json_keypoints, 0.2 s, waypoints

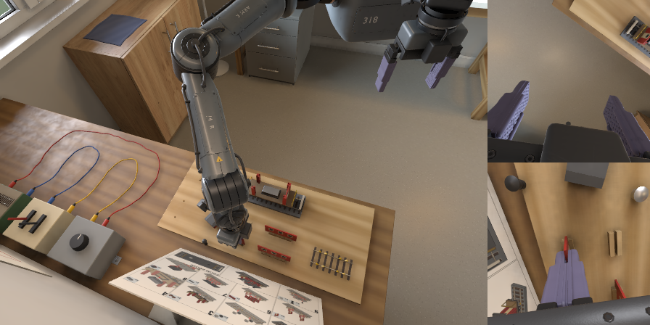R 520 -449 849, 0 0 -100, -93 37 0, 2. L 316 -55 1201, 0 0 -100, 0 -100 0, 94. Base. Camera 773 -367 1611, -56 -7 -83, 1 100 -9
{"right": {"points": [520.2, -449.1, 969.4, 530.1, -452.9, 849.4, 509.7, -444.9, 849.5]}, "left": {"points": [315.9, -54.8, 1321.4, 315.9, -111.8, 1201.4, 315.9, 2.2, 1201.5]}, "base": [0.0, 0.0, 0.000]}

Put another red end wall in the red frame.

{"right": {"points": [520.2, -449.1, 975.5, 529.2, -452.6, 855.4, 510.6, -445.3, 855.5]}, "base": [0.0, 0.1, 0.000]}
